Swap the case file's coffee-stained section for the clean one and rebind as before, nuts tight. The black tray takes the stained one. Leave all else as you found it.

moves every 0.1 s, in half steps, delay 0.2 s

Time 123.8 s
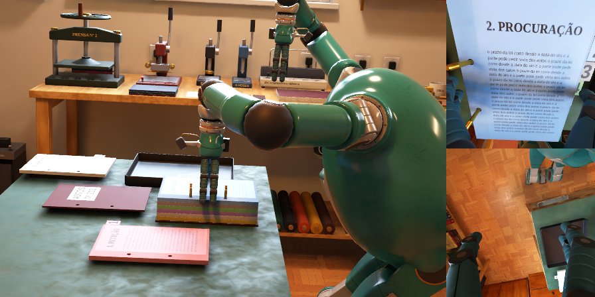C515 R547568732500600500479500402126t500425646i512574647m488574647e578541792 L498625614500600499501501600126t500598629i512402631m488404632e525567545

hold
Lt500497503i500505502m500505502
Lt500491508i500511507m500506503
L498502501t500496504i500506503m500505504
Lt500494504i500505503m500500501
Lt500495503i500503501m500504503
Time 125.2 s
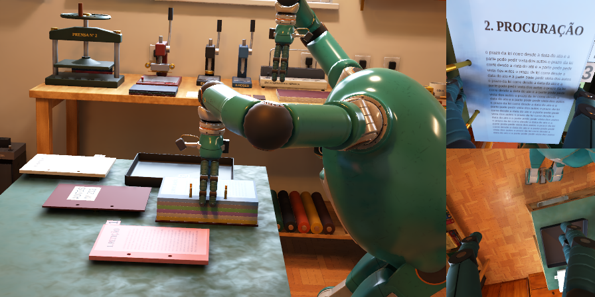C515 R547568732500600500479500402126t500425646i512574647m488574647e578541792 L498626615500600499501501600126t500589636i512410636m488410636e525567545

L498500501
L498498501501502498500
hold
L500494500500500500500
L500490500t500467512m500528511
L500482500
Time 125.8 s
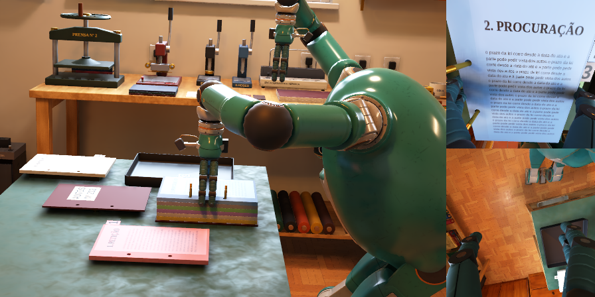C515 R547568732500600500479500402126t500425646i512574647m488574647e578541792 L497625615501600500501500600126t500589636i512410636m488410636e525567545

L500472500t500470512i500526511m500526511
L500458500t500470511
L500450500t500471511i500525510m500525510
L500448500i500524510m500524510
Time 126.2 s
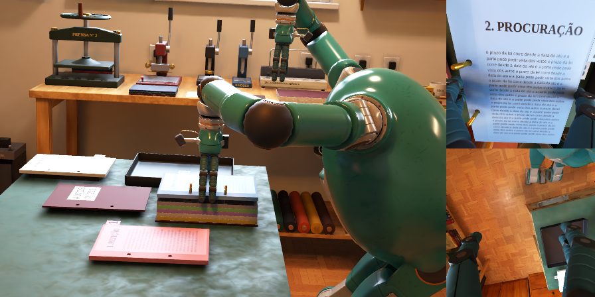C515 R547568732500600500479500402126t500425646i512574647m488574647e578541792 L497622615500600500501500600126t500589636i512411636m488410636e525566545

L499448496
L492450479
L482456457
L470472432
